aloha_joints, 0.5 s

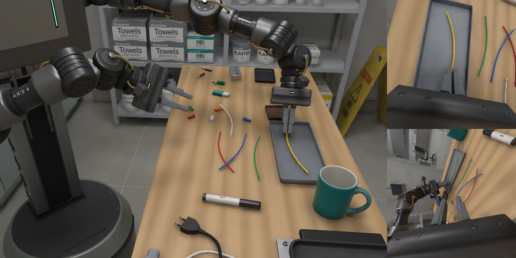R joints 60 -1 -54 86 -49 -37 -45, 594 193 174, 44 76 -48, 16 -59 -79, 22. L joints 84 32 -122 18 -43 55 -127, 716 482 31, 33 -40 -85, -77 -64 1, 3. Torso joints 700. Camera 1194 -294 587, -64 55 -54, 65 76 0
[1.462, 0.550, -2.125, 0.309, -0.752, 0.960, -2.213, 0.03, 1.056, -0.017, -0.949, 1.508, -0.850, -0.642, -0.793, 0.20, 0.700]

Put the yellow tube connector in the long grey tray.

[1.436, 0.541, -2.147, 0.291, -0.692, 0.978, -2.168, 0.00, 1.056, -0.018, -0.949, 1.508, -0.852, -0.643, -0.791, 0.20, 0.700]
